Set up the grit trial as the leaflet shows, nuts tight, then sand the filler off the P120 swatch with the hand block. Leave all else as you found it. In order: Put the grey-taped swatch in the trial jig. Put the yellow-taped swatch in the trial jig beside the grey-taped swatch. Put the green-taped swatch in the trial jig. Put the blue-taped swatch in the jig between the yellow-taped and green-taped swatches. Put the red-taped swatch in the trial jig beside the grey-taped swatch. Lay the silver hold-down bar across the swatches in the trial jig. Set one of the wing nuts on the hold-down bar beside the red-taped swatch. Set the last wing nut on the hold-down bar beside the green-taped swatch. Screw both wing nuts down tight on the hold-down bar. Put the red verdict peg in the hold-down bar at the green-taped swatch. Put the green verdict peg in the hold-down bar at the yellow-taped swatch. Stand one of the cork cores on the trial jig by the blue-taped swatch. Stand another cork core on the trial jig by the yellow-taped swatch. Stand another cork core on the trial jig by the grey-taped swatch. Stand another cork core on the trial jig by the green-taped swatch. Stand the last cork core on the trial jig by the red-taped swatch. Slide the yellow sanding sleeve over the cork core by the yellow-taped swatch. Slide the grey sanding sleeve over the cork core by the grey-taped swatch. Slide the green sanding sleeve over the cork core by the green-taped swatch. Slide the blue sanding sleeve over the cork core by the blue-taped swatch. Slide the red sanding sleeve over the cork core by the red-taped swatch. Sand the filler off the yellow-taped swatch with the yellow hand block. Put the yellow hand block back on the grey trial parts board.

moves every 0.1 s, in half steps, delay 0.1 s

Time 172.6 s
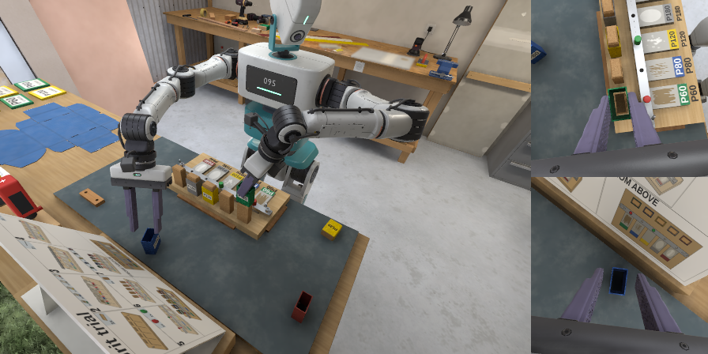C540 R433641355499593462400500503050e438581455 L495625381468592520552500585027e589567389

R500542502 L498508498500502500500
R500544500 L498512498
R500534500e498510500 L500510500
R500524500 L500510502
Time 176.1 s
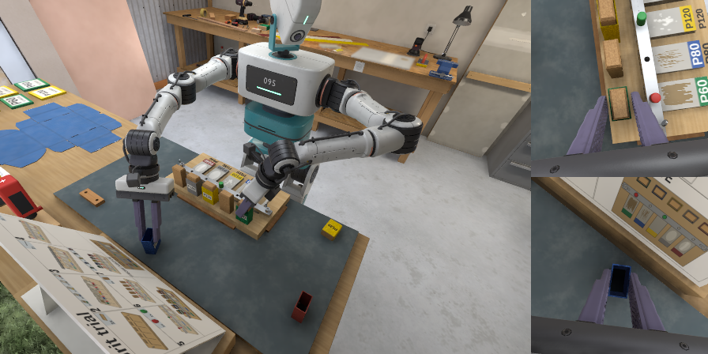C540 R433652355500593463400500502027e438586455 L495645381468592521553500585037e589574388

R504480502500498500500 L500484500
R513458508500494500500 L500466500
R535442524502482502500 L500448500
R560436541506468503500e461454526 L502436498500498498500
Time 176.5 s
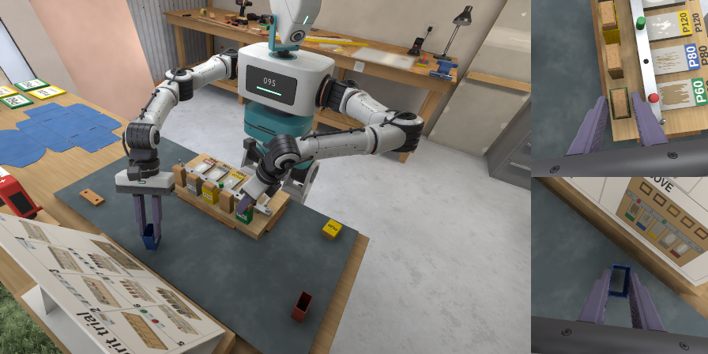C540 R436644357501593463400499495027e434581457 L495639381468592520553500585037e589572388

R576438555508454501500e465452526 L512420481501488494500
R586444560508446499500e471464525 L525414459503476490513
R591448563506438499500e475474523 L543444426506456487500
R593452565504434498500e482476518 L558484402506438481500
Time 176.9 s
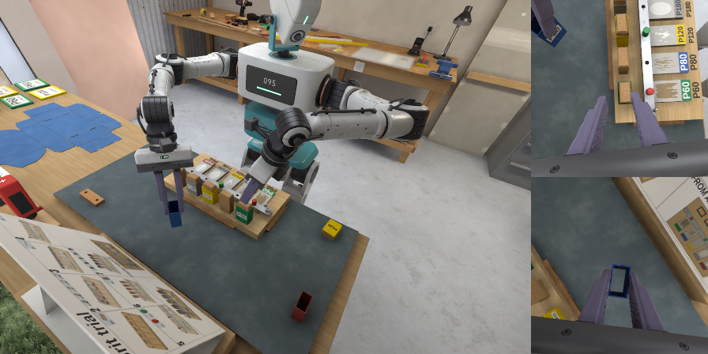C540 R454632370513594470409499458027e427573463 L500623372470594516536495593037e590565390

R593452565500436496500 L567514391505426476500
R593454565499438494500 L565526391503420478500e494494499
R589464563499446494500 L563532395500418480500e492494499
R584480558498456496500 L563534395498416482500e486496498
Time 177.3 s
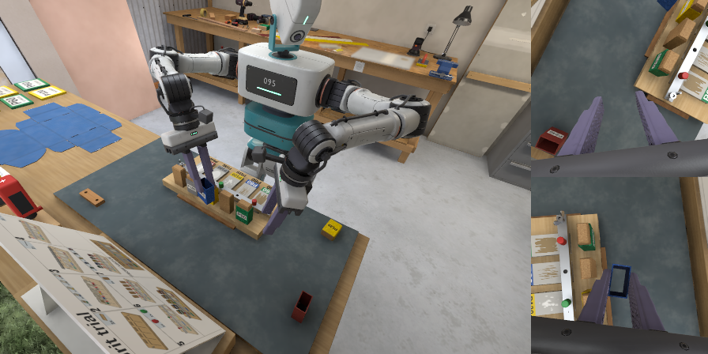C540 R473623384527594478436500423027e423569466 L515627349479598505477490597050e589564390

R560504541498470496500 L565534393498416486500e482502496
R532522522498484498500 L565534391495418487500
R513518508500492498500 L563538395493426491500
R504508502 L558540404491438493500
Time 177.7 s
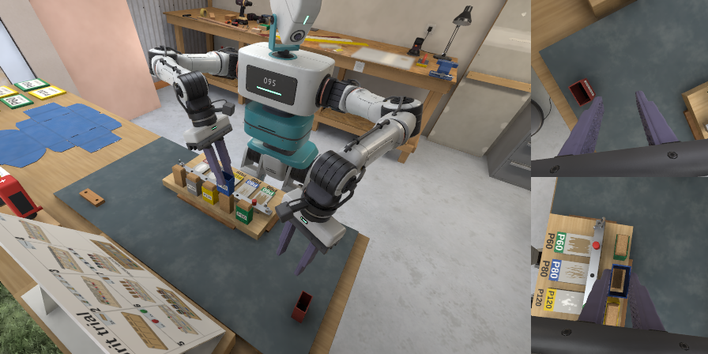C540 R482625390531593481448500414027e422571466 L528634326489599493425496567050e584566388

L542542430493460495500
R500500500 L523538458494478497500
L508524481496490500500
L503510494
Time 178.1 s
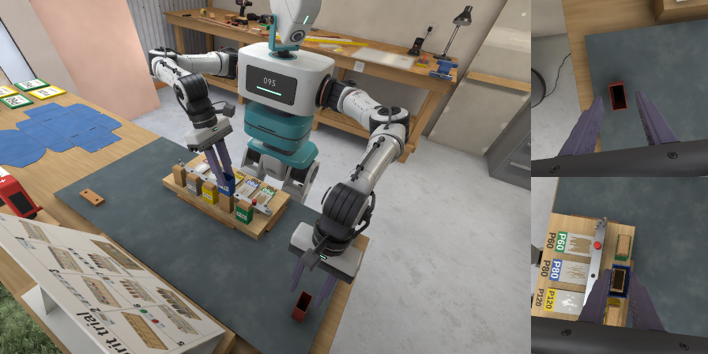C540 R482625390532593481449500414027e422572466 L535642316493599488413500549050e580571387

hold
L500500500
L500502500
R498504498 L500522500
R498506498498502500500 L500542500500502500500
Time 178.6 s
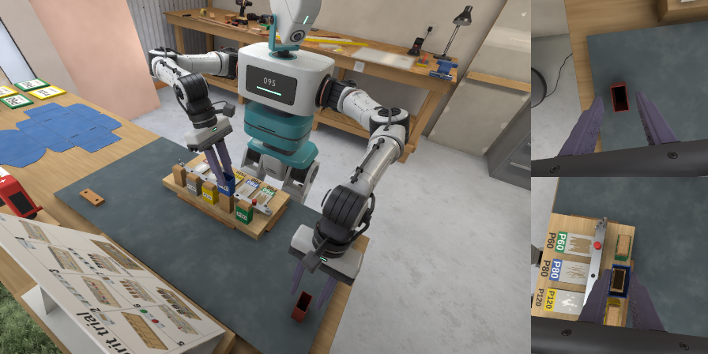C540 R482625390532593481449500414027e422572466 L535642316493599488413500549050e580572387

R500510498 L500544498e493514495
R500510500 L500534500
R500510500 L498522500
R500510500 L500516500500500500474
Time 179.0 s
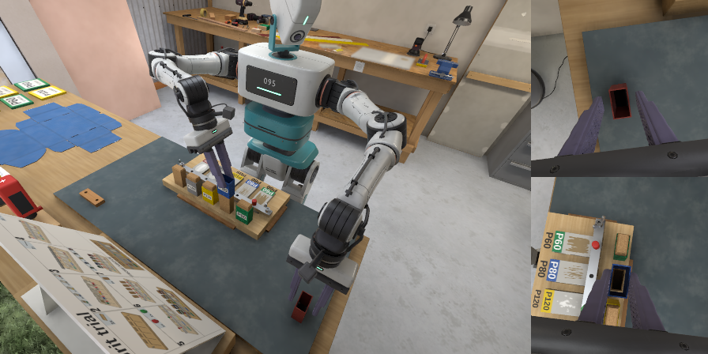C540 R482627389531593480448499415027e422573466 L535651316493599488413500550050e580574386

L500508500
L500504500
L500502500
hold
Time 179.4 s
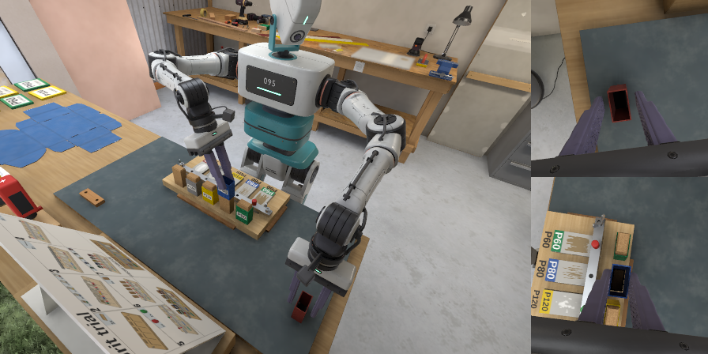C540 R482628389531593480448499415027e422573466 L535653315493599488413500550028e580575386

hold
hold
L500500500500500500496
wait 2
R500518500
R500538500
R500552500
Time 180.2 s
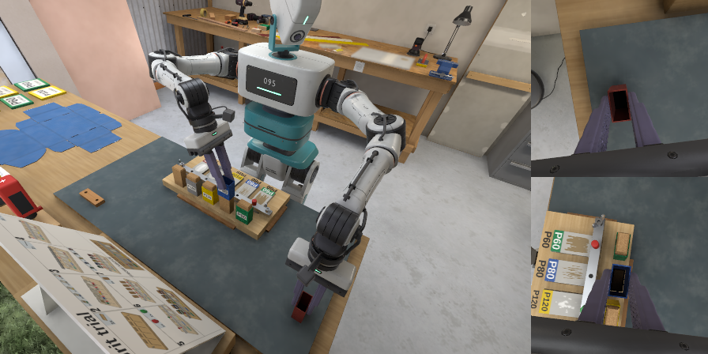C540 R482631389531593480448499415027e421575466 L535653315493599488413500550027e580575386

R500556500
R500552500
R500540500e498518500
R500528500e498508502
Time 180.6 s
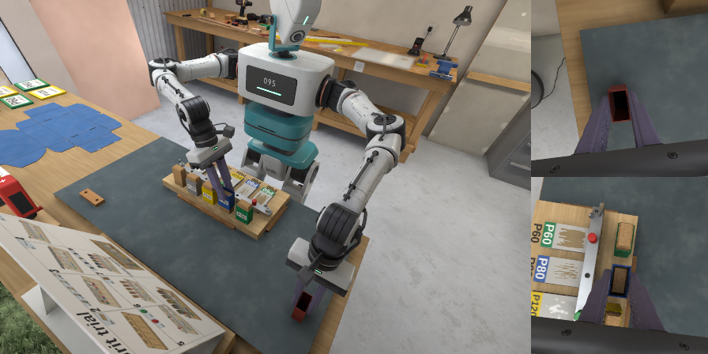C540 R482642389532593480448500415027e421581466 L535653315493599488413500550027e580575386

R500516500e500502500
R500508502
R500502500500500500510
hold
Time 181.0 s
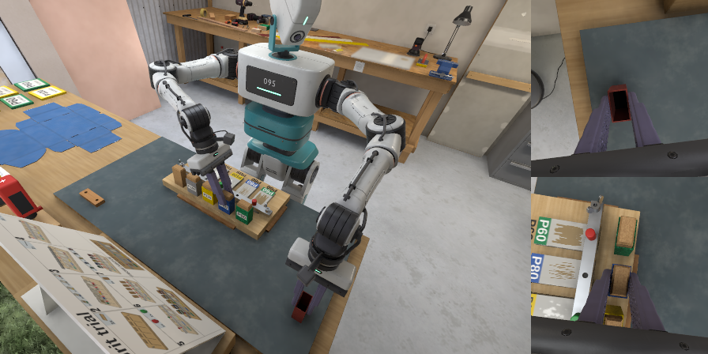C540 R482645389531593480448499415027e421581466 L535653315493599488413500550027e580575386

hold
hold
hold
hold
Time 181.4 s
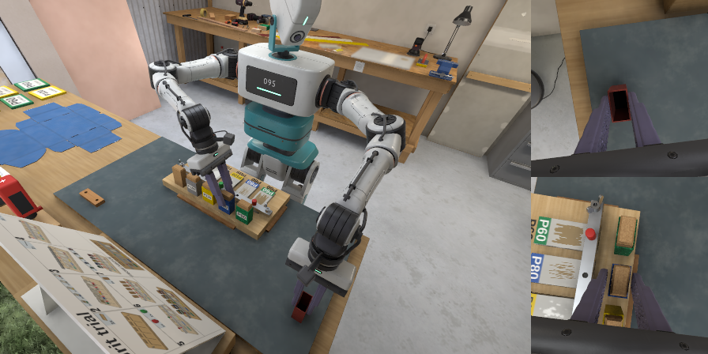C540 R482645389531593480448499415037e421581466 L535653315493599488413500550027e580575386

R500496500 L500496502
R500482500 L496476504
R500464500 L489450511500502500500
R500448502 L468434534500512498500
R497436506 L445430558502522496500e501454510
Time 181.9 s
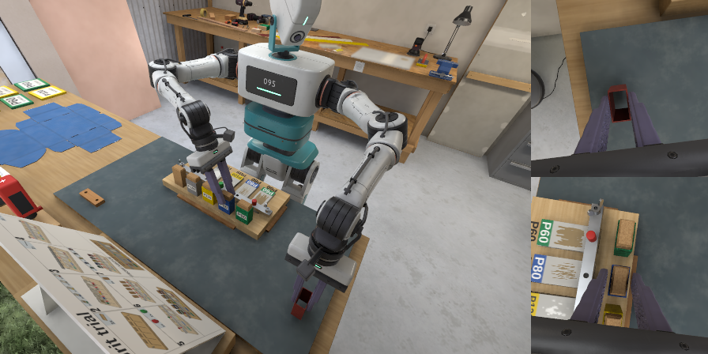C540 R482640389531593480448499415037e421578467 L533646317493599488414500551027e581571387

R479426528504500502500 L427444576502528496500e493456509
R458422553505500505500 L415464589502534498500e487466507
R439440577507500509500 L411476592504538498500e481478506
R427464594509500513500 L410478594504542498500e471480505
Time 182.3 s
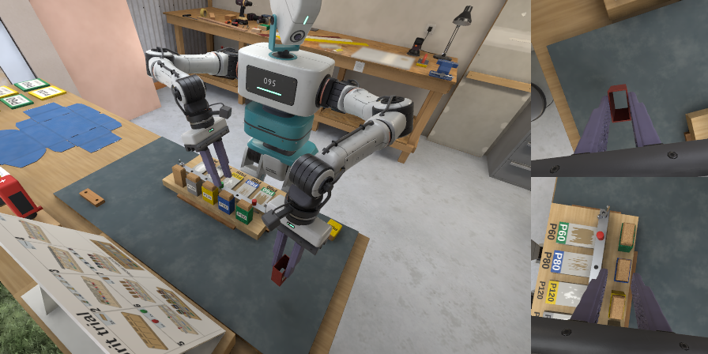C540 R476624397529594482448500415037e415570474 L516635334492599490428501570027e579563389

R419484603510500515500 L410480594504544498500e463484504
R417492607512500516500 L410480594502546498500e457486505
R417494607512500518500 L411480592502548500500e453484507
R415496605512498518500 L411480592502550500500e447488508
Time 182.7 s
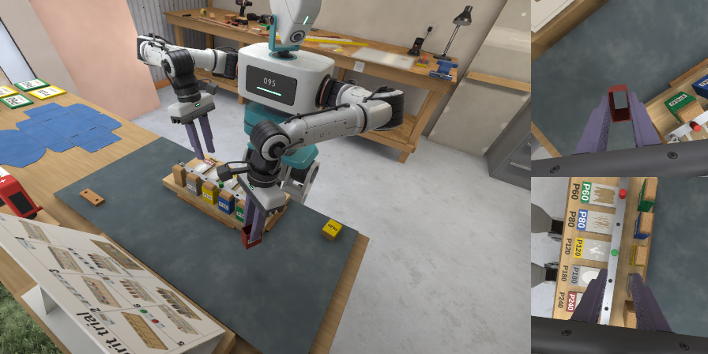C540 R458620419518598488447499415037e404566491 L497631355492600495456501590027e569559390

R415494605512498518500 L411480592502550500500e441492509
R417494605512500516500 L410482594502550500500e434490514
R419494603512500516500 L410480594502550502500e432496516
R426494598511500513500 L411480592502548502500e429498522
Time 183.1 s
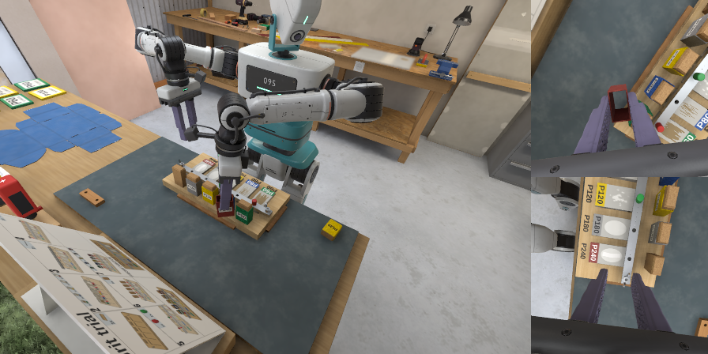C540 R441619442506600495448499415037e397566510 L477626375491600499492500600027e555557393

R443494578507500509500 L411482590502546502500e424494529
R460496554505500505500 L409480592502544504500
R479500528 L408480594502542504500
L413484591502538504500
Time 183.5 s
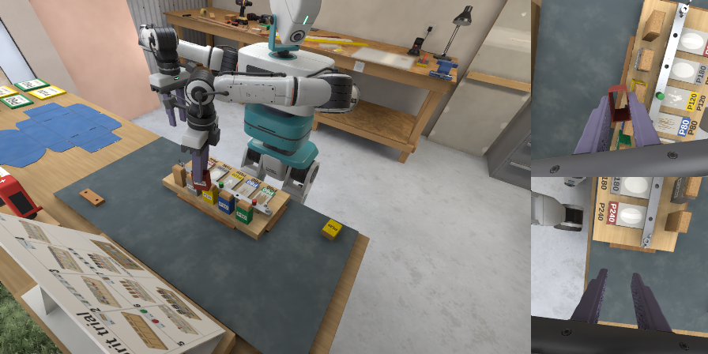C540 R429617456501600499447499415037e395568522 L458622396489599504527499596027e537557400

R498502500 L413494589502532504500e421506553
L420504583500528504500
L443522560500520504500
L468534531500510504500
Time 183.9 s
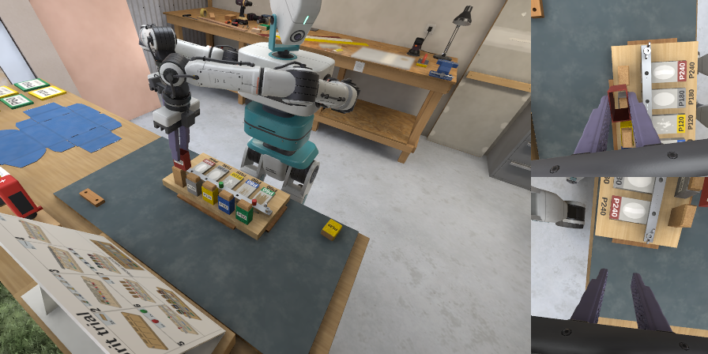C540 R429618457501600499448500415037e395568522 L440621414489599507549499587027e522560411

L489526509
hold
L500500500500500500500
hold
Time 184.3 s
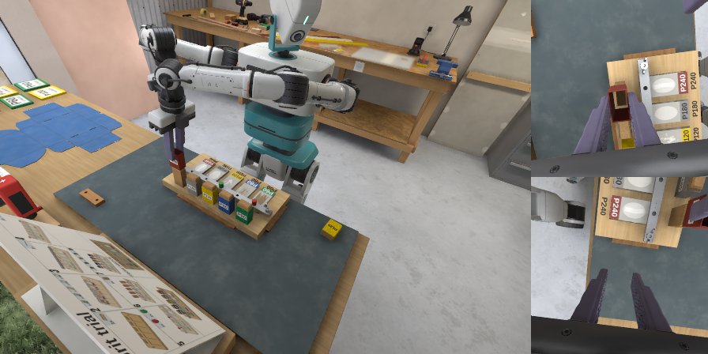C540 R429618457500600499448500415037e395568522 L438626417488599507551500586027e521562411

hold
L502506502500502500500
L502510502
L502510500
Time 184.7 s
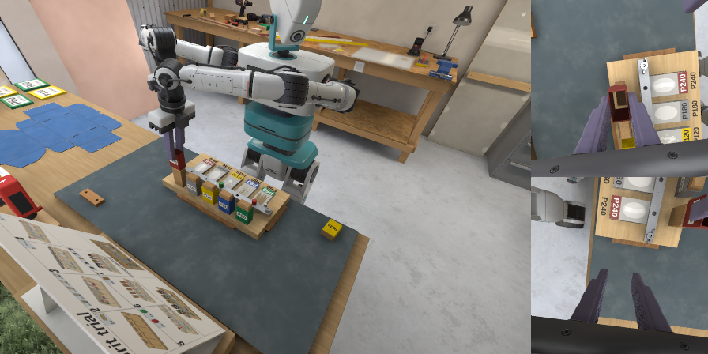C540 R429618457500600499448500415037e395568522 L438626417488599507552500585027e521562411

L500508500
L500510500
L500510500
L500506500
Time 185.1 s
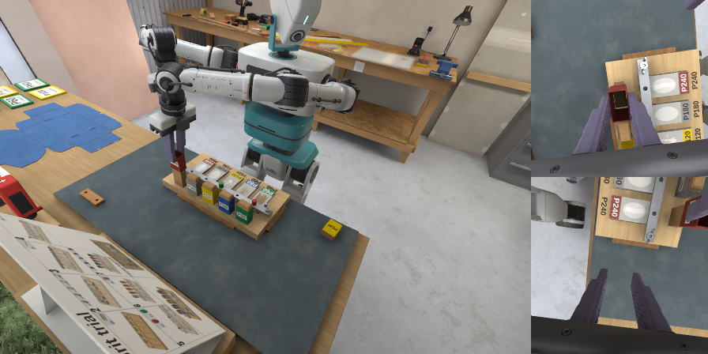C540 R429618457500600499448500415037e395568522 L438629417488599507552500585027e521563411

hold
hold
L500518500
L500538500
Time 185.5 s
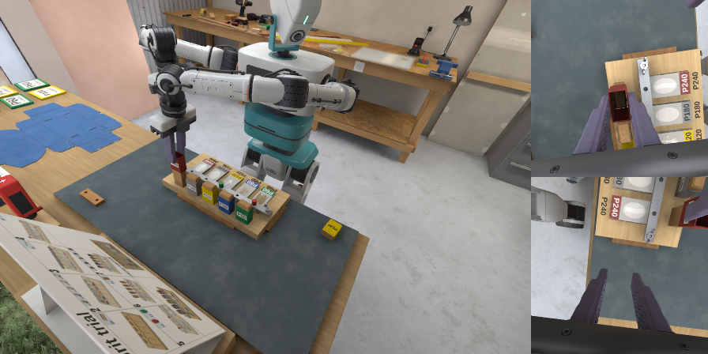C540 R429618457500600499448500415037e395568522 L438629417488599507552500585027e521564410

R500500500 L500552500e499520494
L500554500e499522494
L500550500e499524494
L500542498e498518496
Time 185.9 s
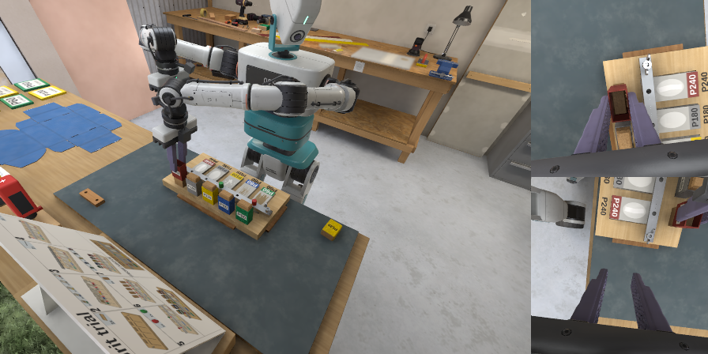C540 R429618457500600499448500415037e395568522 L438640417488599507552500585027e521569409

L500528500e498512498
L500516502e498506500
hold
L500502500502502500510
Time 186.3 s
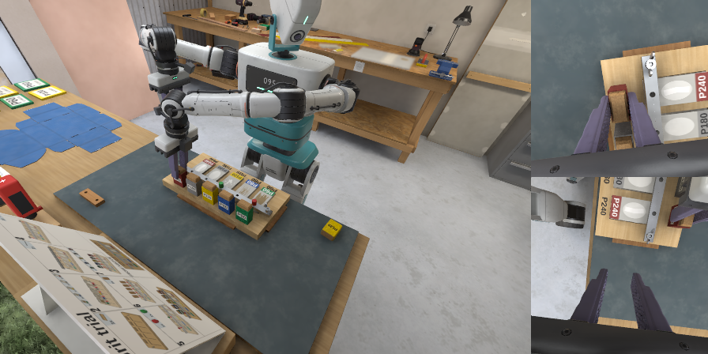C540 R429618457500600499448500415037e395568522 L438646417488599507552500585027e520571409

hold
L500502500500500500500
hold
L500496500
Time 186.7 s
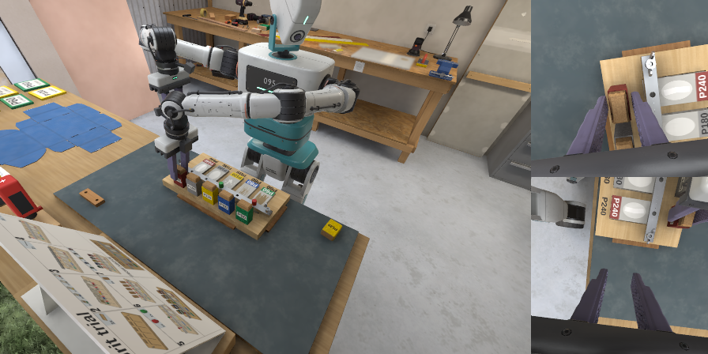C540 R429618457501600499448500415037e395568522 L438646417488599508553500585037e520571409

L500482500
L500464500
L500446500
L508434497500496500500
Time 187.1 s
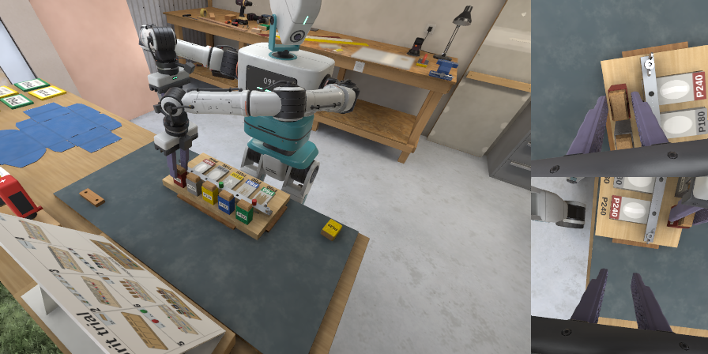C540 R429618457501600499448500415037e395568522 L438641417488599508553500585037e521568409

L540430487502482498500e538450482
L577436477505466495540
L606466468505448493540
L621496464507434493540e609464448
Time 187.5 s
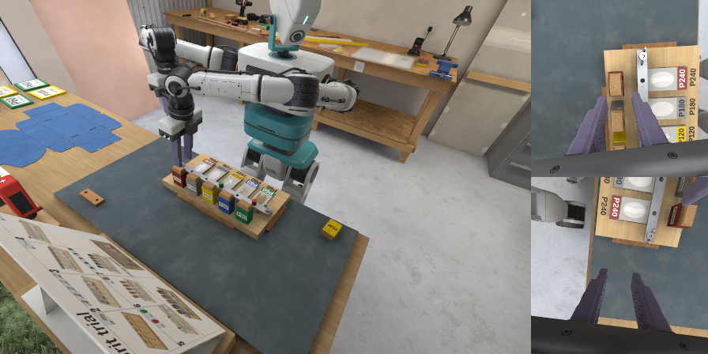C540 R429618457501600499448500415037e395568522 L449627414488599507536498593037e535558402

L627514461507424491540e614470457
L627518463507416489540e610476469
L623522466507412489529e605480478
L619522466507410489500e602482488
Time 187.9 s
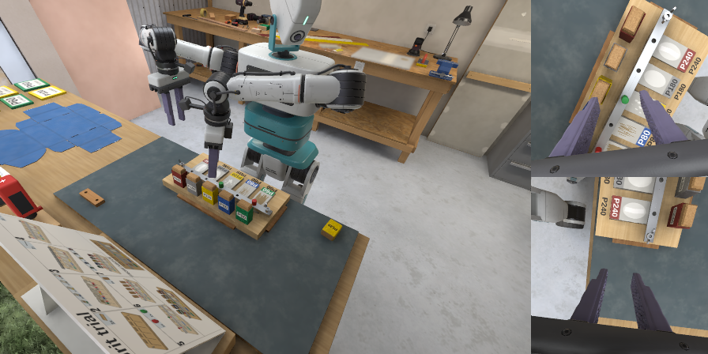C540 R429618457501600499448500415037e395568522 L476629405490599505479493597080e559552394

L615520465507410491500e597486495
L613518467505410491500e595490501
L611518467505412491500e592492507
L611520467505412491500e591498511
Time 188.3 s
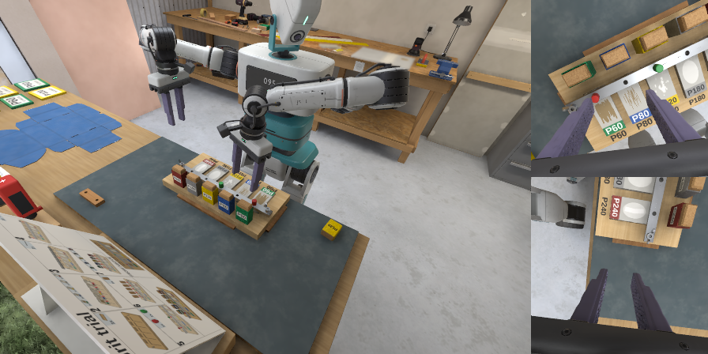C540 R429618457501600499448500415037e395568522 L500633398493600504422492562080e581549394

L611520467503410492500e595512513
L613518467503410492500e601534512
L617518465503412492500e607558513
L619520464501412492500e608570521
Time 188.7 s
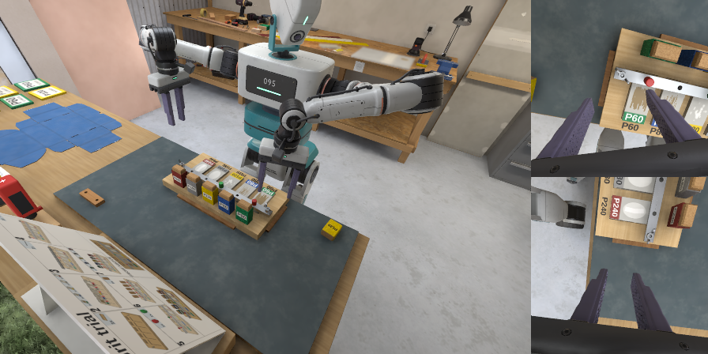C540 R429618457501600499448500415037e395568522 L524637391495600502400495500080e604556397

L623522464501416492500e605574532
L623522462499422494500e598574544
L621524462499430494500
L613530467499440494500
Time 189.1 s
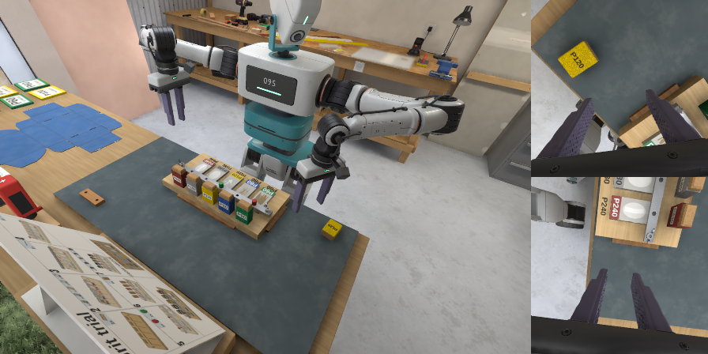C540 R429618457501600499448500415037e395568522 L551642383498600501418498442080e626572407

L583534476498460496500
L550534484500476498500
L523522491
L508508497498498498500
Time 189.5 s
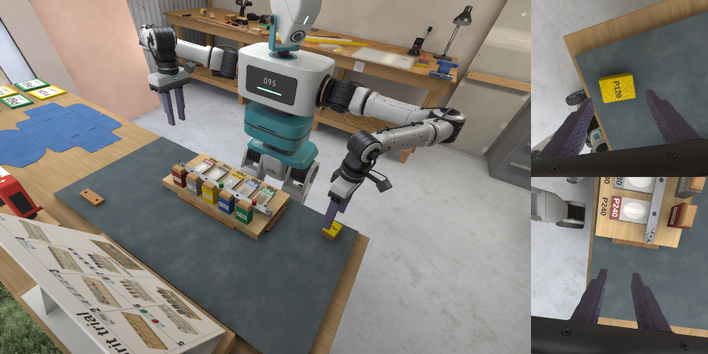C540 R429618457501600499448500415037e395568522 L566649378499600501437500422080e633580413

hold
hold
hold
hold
